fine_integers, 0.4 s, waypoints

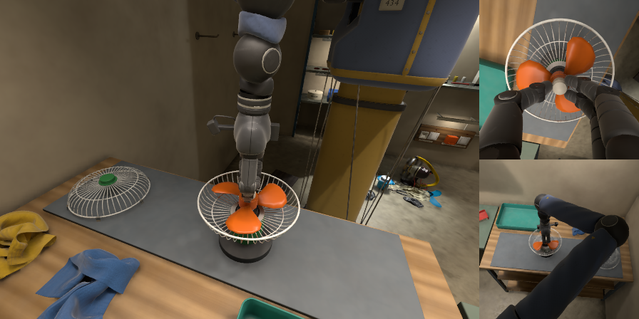R 776 -272 184, -1 0 -100, -95 -31 1, 21, tips 0 -23 176, 15 19 177, -15 21 177. Base. Camera 1147 -139 490, -79 -34 -51, -41 91 4
77578,-27191,18394,25434,-18392,-182,2063,0,-2335,17608,1517,1864,17737,-1517,2093,17740,0,0,0

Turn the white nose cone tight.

77366,-27502,18325,16643,-26566,-60,592,0,-839,17019,1517,895,17391,-1517,1059,17373,-13,64,-10
